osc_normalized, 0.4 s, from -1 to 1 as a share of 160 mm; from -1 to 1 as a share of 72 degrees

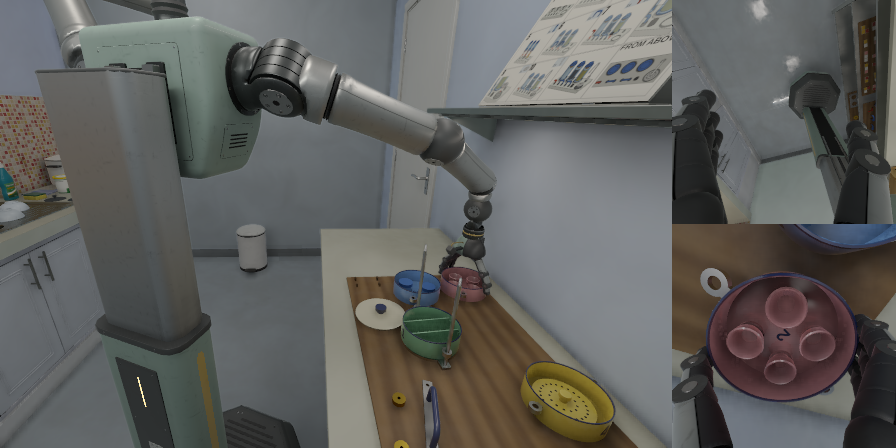R 445 -657 871, 1 0 -100, 64 77 1, 126, tips 0 -79 142, 23 72 146, 0 77 144, -23 71 145. L 430 360 1371, 0 0 -100, 0 -100 0, 126, tips 0 76 145, 23 -74 147, 0 -74 147, -23 -74 147. Base. Camera -500 -547 1367, 88 31 -35, 34 -94 2

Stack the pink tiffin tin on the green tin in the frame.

[0.002, -0.002, 0.000, 0.000, 0.000, 0.000, -0.93, 0.000, 0.216, 0.058, 0.000, -0.064, 0.021, 0.000, -0.096, 0.035, 0.000, -0.058, 0.022, -0.002, 0.001, 0.001, 0.000, 0.000, 0.000, -1.00, 0.000, 0.000, 0.000, 0.000, 0.000, 0.000, 0.000, 0.000, 0.000, 0.000, 0.000, 0.000, 0.000, 0.000, 0.000]
